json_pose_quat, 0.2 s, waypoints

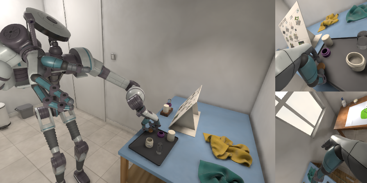R 725 -156 496, 63 70 -34, 55 -71 -43, 119, tips 21 -14 152, 30 130 154, 6 130 155. L 663 356 23, 0 0 -100, -57 -82 -1, 13, tips 24 -33 133, 26 -80 135, 9 -53 89. Camera 1123 -333 640, -61 70 -37, 74 67 5
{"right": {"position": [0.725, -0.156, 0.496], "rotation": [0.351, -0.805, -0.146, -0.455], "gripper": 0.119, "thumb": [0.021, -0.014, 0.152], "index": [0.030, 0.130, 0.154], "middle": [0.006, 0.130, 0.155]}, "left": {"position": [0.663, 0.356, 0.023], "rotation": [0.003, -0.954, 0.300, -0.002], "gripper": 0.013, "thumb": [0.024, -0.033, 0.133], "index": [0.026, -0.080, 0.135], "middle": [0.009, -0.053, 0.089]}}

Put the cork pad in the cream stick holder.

{"left": {"position": [0.680, 0.331, 0.049], "rotation": [0.003, -0.938, 0.347, -0.002], "gripper": 0.000, "thumb": [0.025, -0.038, 0.131], "index": [0.027, -0.074, 0.133], "middle": [0.009, -0.053, 0.085]}}
